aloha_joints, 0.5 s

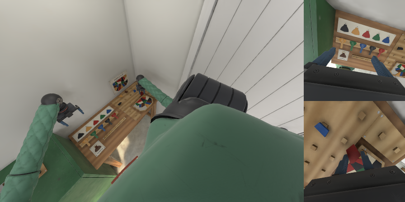R joints 5 29 11 82 27 -93 27, 640 -652 50, 1 -1 -100, -65 -76 0, 38. L joints 44 15 -54 92 44 -106 55, 762 -35 263, 0 0 -100, 0 -100 0, 110. Torso joints 944. Base. Camera 106 -67 929, 34 -50 -80, -83 -57 0
[0.768, 0.261, -0.940, 1.603, 0.769, -1.851, 0.963, 1.00, 0.089, 0.513, 0.194, 1.438, 0.477, -1.620, 0.476, 0.35, 0.944, 0.000, 0.000, 0.000]

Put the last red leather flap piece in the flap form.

[0.769, 0.260, -0.941, 1.599, 0.768, -1.850, 0.962, 1.00, -0.142, 0.431, 0.228, 1.743, 0.452, -1.672, 0.591, 0.33, 0.944, 0.000, 0.000, 0.000]
